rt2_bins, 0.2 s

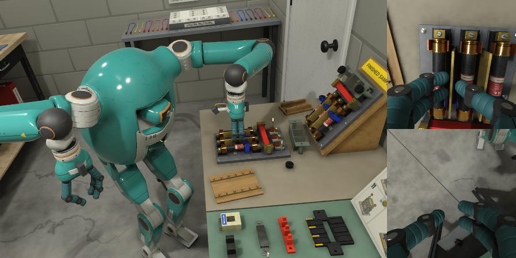R 331 -405 173, 0 0 -100, -5 100 0, 17, tips 0 -17 145, 12 16 146, -12 16 147. L 425 124 71, 3 -6 -100, -68 73 -6, 8, tips 0 13 145, 12 -11 147, -12 -11 147. Base. Camera 964 -596 772, -59 56 -59, 74 66 -11

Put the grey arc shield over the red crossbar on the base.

0 128 128 128 128 128 128 222 128 128 128 128 128 128 128 128 128 129 128 138 128 128 128 227 128 131 128 128 125 128 128 125 128 128 128 128
